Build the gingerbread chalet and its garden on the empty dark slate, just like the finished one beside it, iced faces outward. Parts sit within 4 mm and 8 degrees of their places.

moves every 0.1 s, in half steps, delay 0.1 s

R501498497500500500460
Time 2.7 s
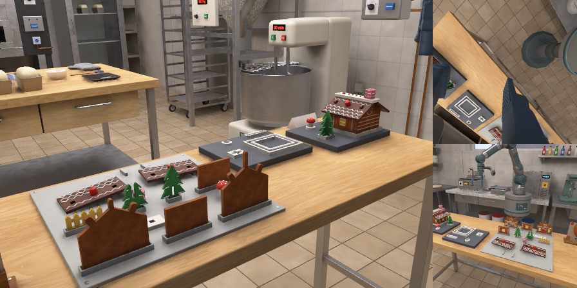C519 R606520458500600500462500407090e607412374

R483496490500492500460
R454492476500482500460
R420486460500470500460
R396484449500460500471
R383488445501454502500
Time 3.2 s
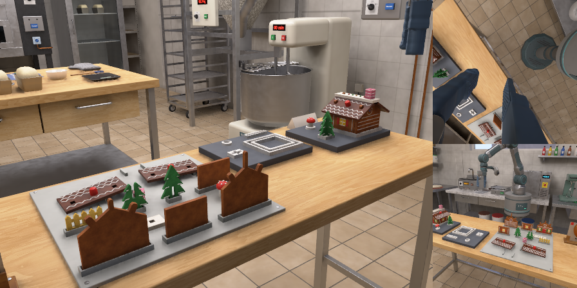C519 R595519453500600500477500403050e604410370

R379494444500452502500
R380500444500452502500
R377506442500452500500
R378512443500452502500
R380518442500452502500
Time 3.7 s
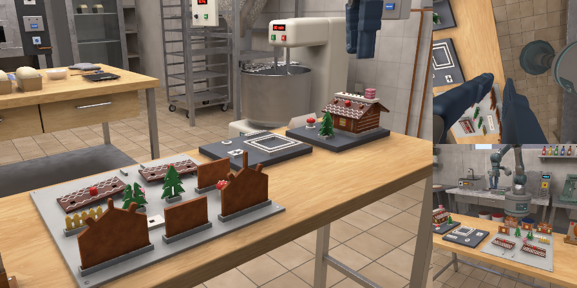C519 R564519439501600500519500402023e595407362

R386524446500454502500
R393526448499458502500
R411522459499466502500
R434516467499474502500
R461510479499484502500
